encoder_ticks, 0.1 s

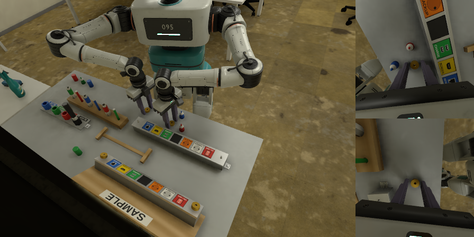R joints 98 33 -112 128 -95 73 -145, 314 -111 19, -1 -1 -100, -86 51 0, 40. L joints 82 20 -93 107 -99 86 147, 379 31 21, 0 0 -100, 87 -50 0, 40. Torso joints 368. Base. Camera 949 248 771, -61 -20 -77, -20 97 -9
3158,2426,777,3505,962,2875,396,40,2986,2276,984,3266,924,3030,3726,40,368,0,0,2048

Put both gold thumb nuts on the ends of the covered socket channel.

3154,2426,772,3509,949,2871,402,40,2984,2277,982,3266,920,3027,3725,40,368,0,0,2048
